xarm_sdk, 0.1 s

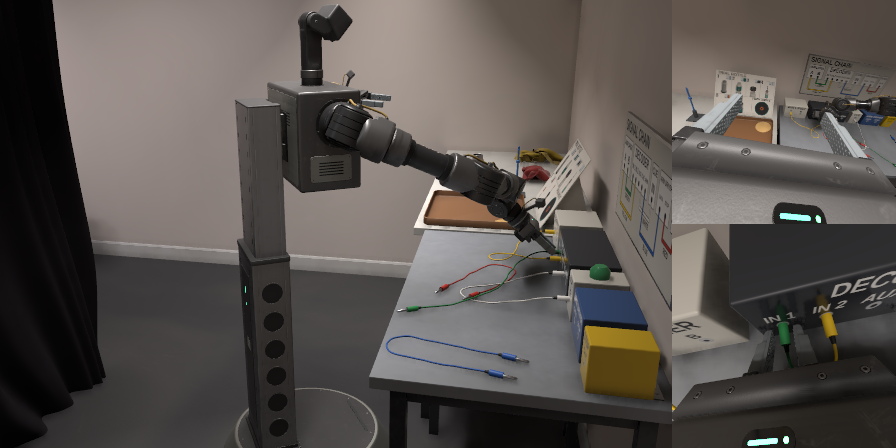R 724 -251 874, 63 -40 -67, -54 -84 0, 27. L 421 354 1272, 81 -59 -7, -59 -81 -7, 110. Base. Camera -487 -1811 1551, 30 91 -30, 95 -32 -2
right.set_servo_cartesian([724.0, -250.5, 874.0, 180.0, -47.9, -32.5])
right.set_gripper_position(205)
left.set_servo_cartesian([421.3, 354.1, 1272.1, -136.5, -84.4, -79.6])
left.set_gripper_position(850)
base.move(0.0, 0.0, 0.0)

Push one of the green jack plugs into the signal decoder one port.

right.set_servo_cartesian([722.6, -250.4, 874.1, 179.9, -48.0, -32.6])
right.set_gripper_position(260)
left.set_servo_cartesian([420.6, 354.2, 1272.3, -136.1, -84.4, -79.9])
